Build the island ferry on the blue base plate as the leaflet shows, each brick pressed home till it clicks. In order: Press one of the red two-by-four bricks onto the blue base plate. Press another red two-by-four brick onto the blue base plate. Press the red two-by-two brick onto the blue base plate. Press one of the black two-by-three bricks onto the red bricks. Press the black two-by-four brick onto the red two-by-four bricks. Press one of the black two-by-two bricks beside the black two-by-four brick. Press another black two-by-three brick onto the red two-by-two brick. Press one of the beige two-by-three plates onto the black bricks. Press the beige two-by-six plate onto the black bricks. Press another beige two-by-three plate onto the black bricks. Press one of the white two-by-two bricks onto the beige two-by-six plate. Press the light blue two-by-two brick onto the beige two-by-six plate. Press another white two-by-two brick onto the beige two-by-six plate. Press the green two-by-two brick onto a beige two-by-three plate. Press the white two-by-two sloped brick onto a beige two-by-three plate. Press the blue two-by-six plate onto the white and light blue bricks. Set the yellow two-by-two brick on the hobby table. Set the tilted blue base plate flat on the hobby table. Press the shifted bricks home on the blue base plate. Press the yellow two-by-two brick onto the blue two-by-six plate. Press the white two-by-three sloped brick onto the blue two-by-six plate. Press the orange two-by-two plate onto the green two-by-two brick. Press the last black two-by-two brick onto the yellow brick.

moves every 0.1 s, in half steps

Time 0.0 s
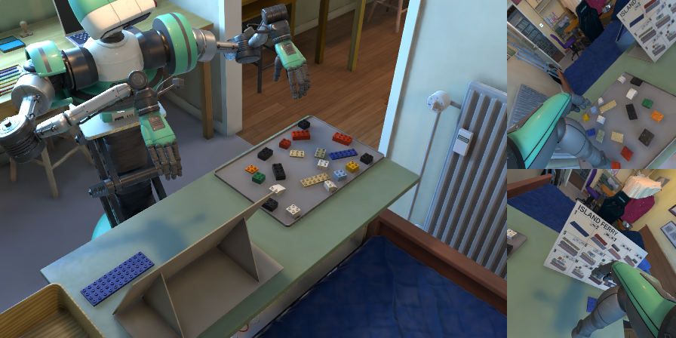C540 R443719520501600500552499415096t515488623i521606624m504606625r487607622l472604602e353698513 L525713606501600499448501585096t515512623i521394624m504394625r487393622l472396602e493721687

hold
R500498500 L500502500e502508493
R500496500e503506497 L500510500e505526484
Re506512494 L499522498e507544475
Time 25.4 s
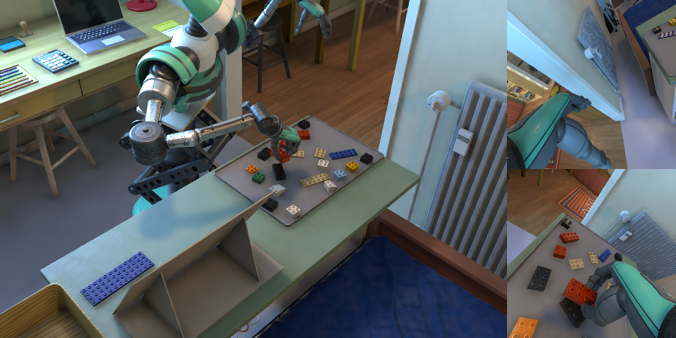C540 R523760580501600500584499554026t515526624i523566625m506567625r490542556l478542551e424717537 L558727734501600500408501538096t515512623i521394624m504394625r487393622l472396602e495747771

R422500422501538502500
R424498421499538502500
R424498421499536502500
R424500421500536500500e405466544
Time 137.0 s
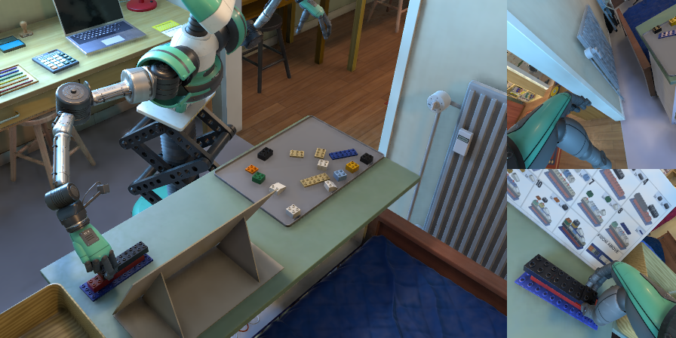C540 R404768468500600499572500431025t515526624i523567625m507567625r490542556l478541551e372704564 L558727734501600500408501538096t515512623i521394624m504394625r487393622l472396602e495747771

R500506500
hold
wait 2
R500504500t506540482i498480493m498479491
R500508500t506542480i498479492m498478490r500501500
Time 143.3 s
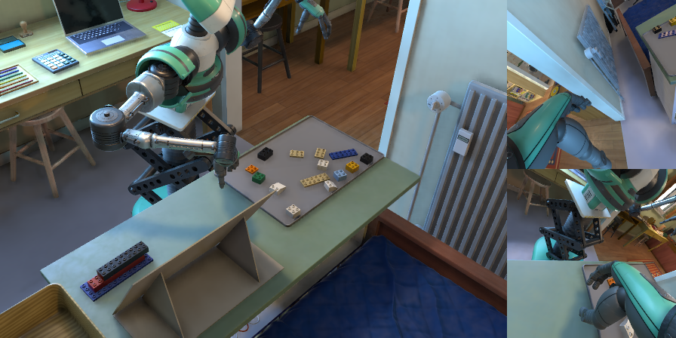C540 R477762554500600500490500599041t515519624i524574625m506575625r490540566l479540559e401710542 L558727734501600500408501538096t515512623i521394624m504394625r487393622l472396602e495747771

R529502541500462500500
R530502543500462500500
R530500543500462500500
R528500544500464500500
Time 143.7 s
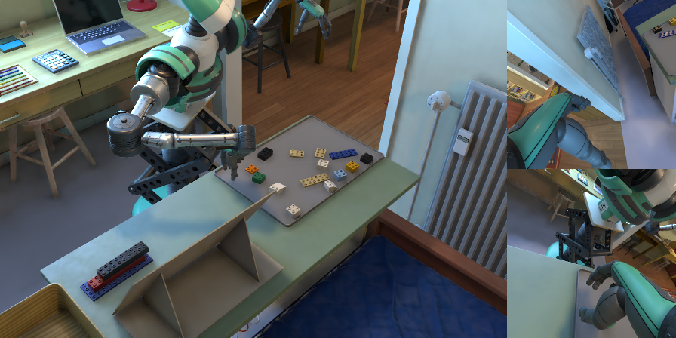C540 R483762563500600500462500593041t515519624i524574625m506575625r490540566l479540559e413712538 L558727734501600500408501538096t515512623i521394624m504394625r487393622l472396602e495747771

R528500544500464500500
R528502544500462500500
R530502543500462500500e568504496
R532500544502462499500e571500499
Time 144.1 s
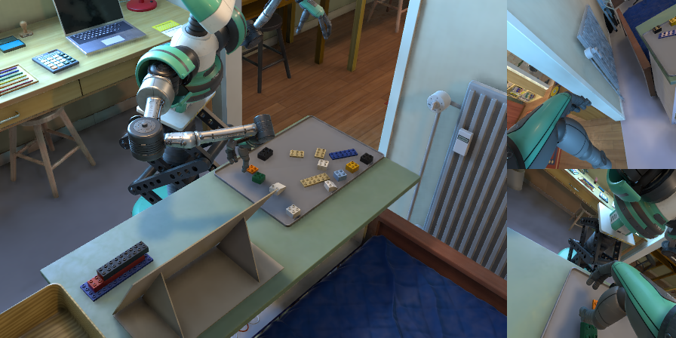C540 R490763572500600500438500578041t515519624i524574625m506575625r490540566l479540559e427714537 L558727734501600500407501538096t515512623i521394624m504394625r487393622l472396602e495747771

R536500550502462499500
R542502562500464500500
R549502573500468500500
R553502576500478500500
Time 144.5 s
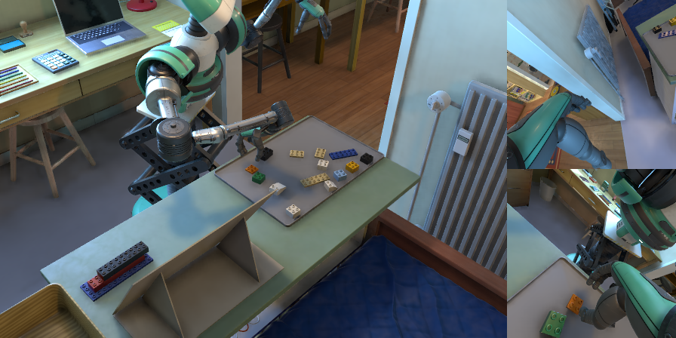C540 R500763586500600500420500560041t515519624i524574625m506575625r490540566l479540559e445716539 L558727734501600500408501538096t515512623i521394624m504394625r487393622l472396602e495747771

R550502575500490500500e583504527
R543502564e564500524
R534500550e549500523
R523500535501500498500
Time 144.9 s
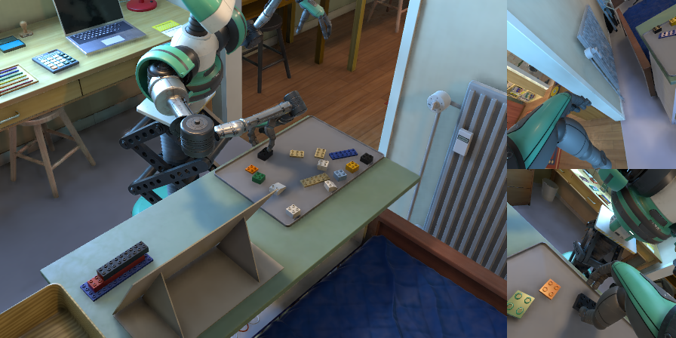C540 R508764599499600500419500558041t515519624i524574625m506575625r490540566l479540559e461716544 L558727734501600500407501538096t515512623i521394624m504394625r487393622l472396602e495747771

R515500523
R507500510
hold
hold
hold
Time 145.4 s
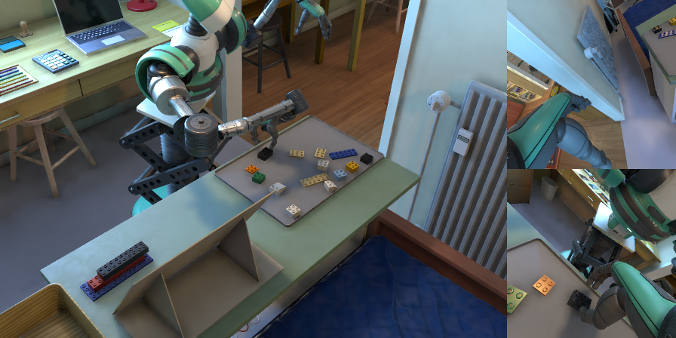C540 R510764601500600500418500558041t515519624i524574625m506575625r490540566l479540559e463717546 L558728734501600500408501538096t515512623i521394624m504394625r487393622l472396602e495747771

R499514498
R499528498500502500500
R499538498
R499538498500502500500
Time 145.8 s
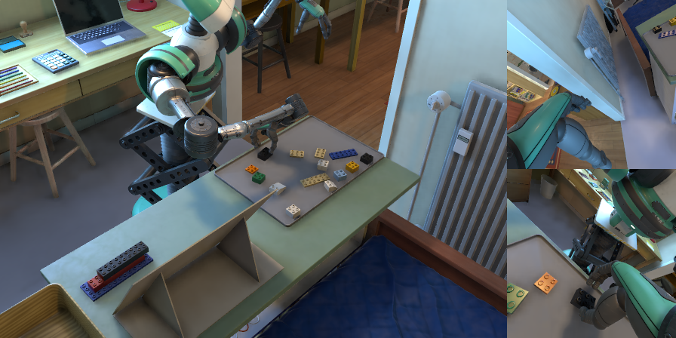C540 R510769601500600500419500559041t515519624i524574625m506575625r490540566l479540559e463719546 L558727734501600500408501538096t515512623i521394624m504394625r487393622l472396602e495747771

R498530499
R500518500t500502501i500498501m500497500
R500510500t500504501i500496501m500495500
Ri500495500m500495500
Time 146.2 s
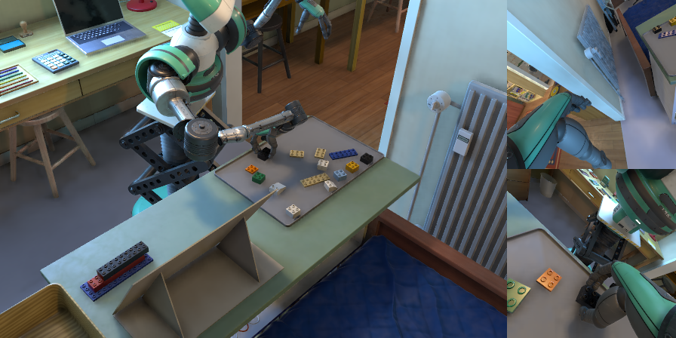C540 R510774601500600500419500559037t515520625i524573626m506572625r490540566l479540559e463721546 L558727734501600500408501538096t515512623i521394624m504394625r487393622l472396602e495747771

Rt500505500i500493500m500495500
Rt500506500i500493500m500495500
Ri500494500m500495500
R500500500t500501499i500497499m500499499
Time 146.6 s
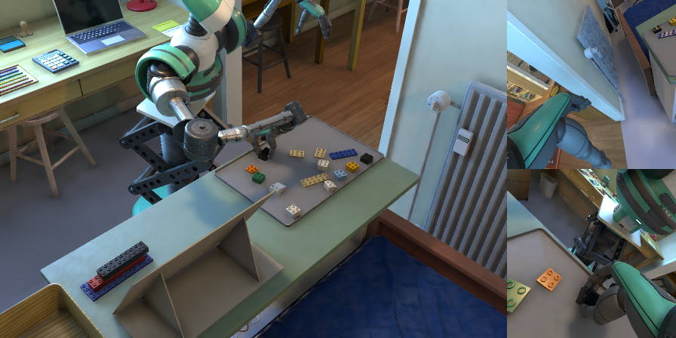C540 R510774601500600500419500559029t515524625i524567626m506568626r490540566l479540559e463721546 L558727734501600500408501538096t515512623i521394624m504394625r487393622l472396602e495747771

Rt501514496i499492497m500494497r500501499l500500499
Rt502527491i498487495m499489495r500500497l500500497
R500496500t504536486i497483494m499485494
R500482500r500500497
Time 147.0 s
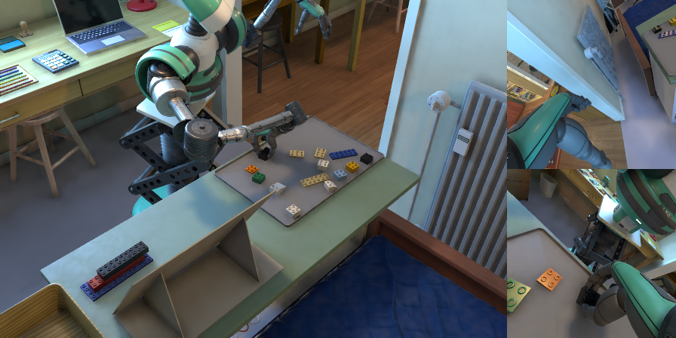C540 R510774601500600500419500559026t515525624i524566625m506566625r490540563l479540557e463721546 L558728734501600500408501538096t515512623i521394624m504394625r487393622l472396602e495747771

R497464497t504534487r500500497l501501498
R483450480500502500500i498482494m500485494l501501498e479474486
R469444459500504500500r500500497l500501498
R452456437500514500500
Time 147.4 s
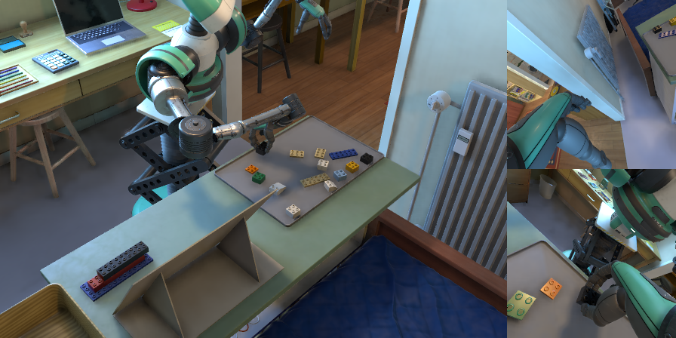C540 R507764596500600500420500560025t515526624i524566625m506567625r490540560l479541555e458716543 L558728734501600500408501538096t515512623i521394624m504394625r487393622l472396602e495747771

R440474426500526500500r500501497l500500498
R441488430501534502500
R450494440499538502500l500501498
R461496447499538502500r499501498l500501498
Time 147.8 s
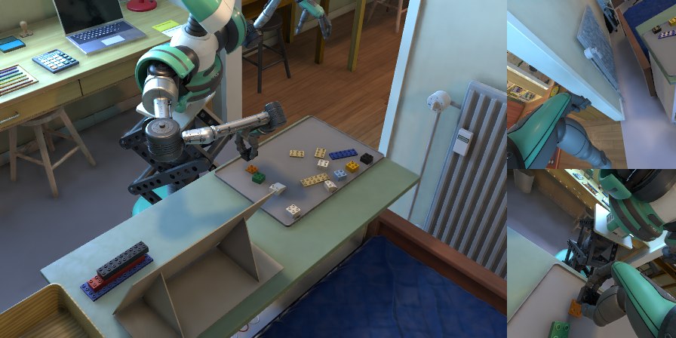C540 R495761582500600500436500577025t515526624i524566625m507567625r491541558l479541553e436715537 L558727734501600500408501538096t515512623i521394624m504394625r487393622l472396602e495747771

R464496452500538500500
R463498455500538500500
R463500455499538502500r500502499
R465500454499538502500
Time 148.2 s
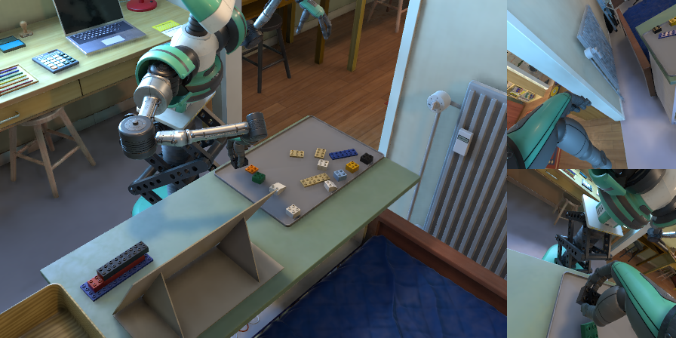C540 R487760572500600500461500592025t515526624i524566625m507567625r490542556l478542551e419713537 L558727734501600500408501538096t515512623i521394624m504394625r487393622l472396602e495747771

R465498454500538500500
R464498457500538500500
R464498457500538500500
R463498455500538500500
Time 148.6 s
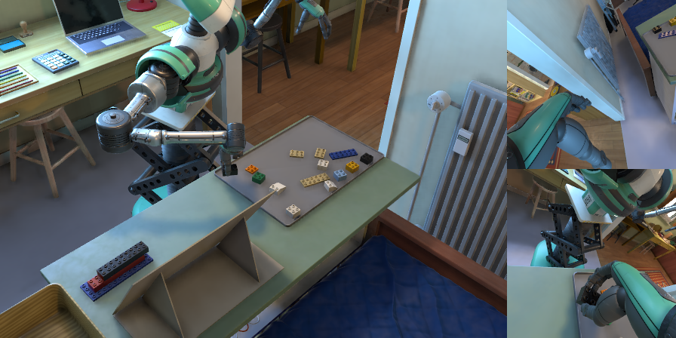C540 R479760562500600500488500599025t515526624i524566625m507567625r490543556l478542551e404710541 L558727734501600500408501538096t515512623i521394624m504394625r487393622l472396602e495747771

R463498455498538501500e439494525
R463498455498538501500e442498528
R465498454500538500500
R465498454500538500500
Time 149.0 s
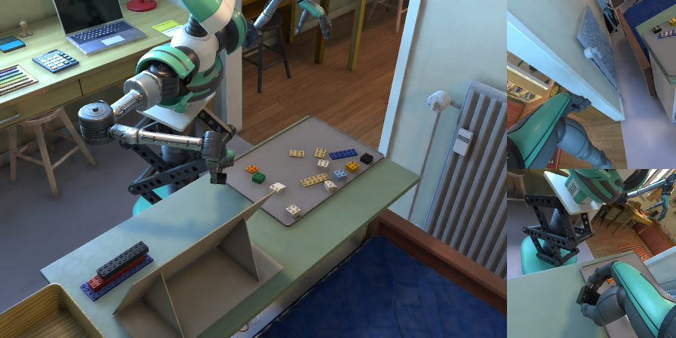C540 R471760552500600500517500598025t515526624i524566625m507567625r490543556l478542551e391709547 L558728734501600500408501538096t515512623i521394624m504394625r487393622l472396602e495747771

R463498455500538500500
R463500455498538501500t505533487
R465500454498538501500
R463498455500538500500
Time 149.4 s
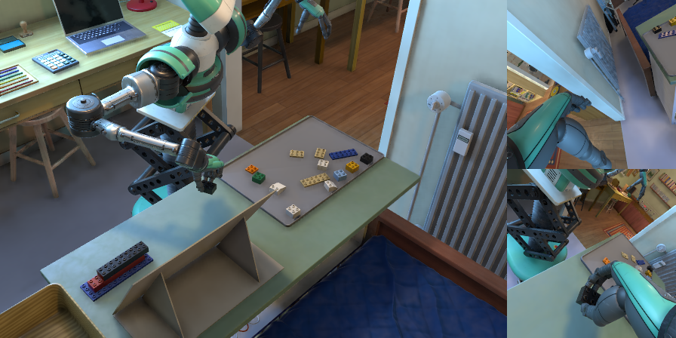C540 R463760542500600500545500589025t515526624i524566625m507566625r490543556l478542551e381707554 L558727734501600500408501538096t515512623i521394624m504394625r487393622l472396602e495747771

R463498455500538500500
R464498457500538500500e468498531
R466498456498538501500e473504527
R465498454498538501500
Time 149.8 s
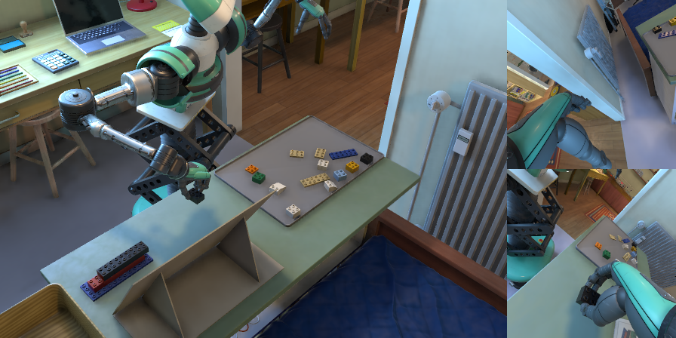C540 R455759532500600500568500573025t516526624i524566625m507566625r490543556l478542551e375706560 L558727734501600500408501538096t515512623i521394624m504394625r487393622l472396602e495747771

R465498454500538500500
R463500455500538500500
R463500455500538500500
R463498455498538501500
